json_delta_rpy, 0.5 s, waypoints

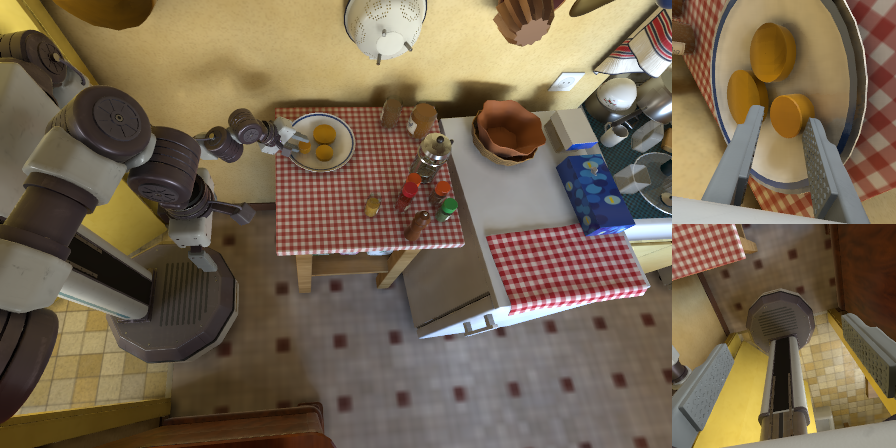R 424 -138 1238, 0 0 -100, 0 -100 0, 104. L 597 299 889, 67 24 -71, -66 -24 -71, 36. Camera 583 -387 1856, 9 39 -92, 99 -7 7

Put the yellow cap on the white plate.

{"right": {"position": {"x": -0.3, "y": -0.5, "z": 0.0}}, "left": {"position": {"x": -20.4, "y": 5.7, "z": 56.1}, "rotation": {"roll": 2.3, "pitch": -6.6, "yaw": -0.1}, "grip": 0.62}}
